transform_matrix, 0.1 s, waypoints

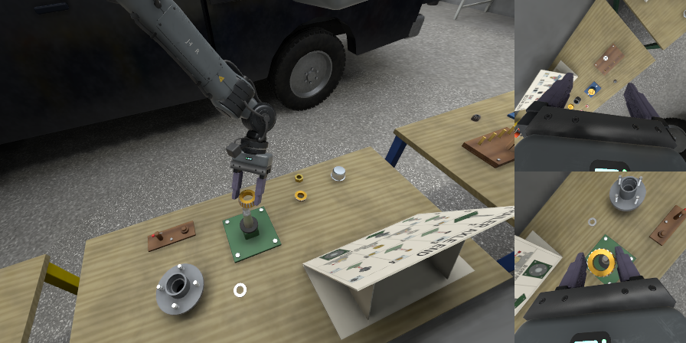R 212 -517 201, 33 -49 -81, -83 -55 0, 53. L 518 386 634, 18 -10 -98, -94 -31 -14, 94. Base. Camera 545 -673 696, -58 34 -74, 58 81 -8
right matrix: 0.447 -0.832 0.329 0.212 -0.674 -0.555 -0.487 -0.517 0.588 -0.004 -0.809 0.201; gripper: 0.053
left matrix: 0.289 -0.940 0.181 0.518 -0.946 -0.309 -0.097 0.386 0.147 -0.144 -0.979 0.634; gripper: 0.094
base: 0.000 0.000 0.000

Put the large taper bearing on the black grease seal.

right matrix: 0.421 -0.854 0.307 0.209 -0.694 -0.521 -0.497 -0.529 0.584 -0.004 -0.812 0.198; gripper: 0.038
